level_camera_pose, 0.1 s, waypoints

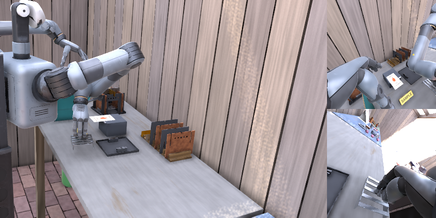R -298 661 1443, 0 99 -11, 17 -11 -98, 0, tips 15 41 122, 24 54 125, 6 58 124, -13 50 121. L -413 420 1758, 18 89 -43, -95 4 -31, 96, tips 17 13 122, 29 -106 123, 6 -107 125, -18 -107 121. Camera 751, 3 33 94, 100 -10 0
R426665611500599489517489402000t500500500i500500500m500500500r500500500 L397605690518589457405504469096t500500500i500500500m500500500r500500500

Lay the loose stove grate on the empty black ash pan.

R426655611500599489517489402000t507533481i498476488m500490495r500502500 L397605690518588457405504469096
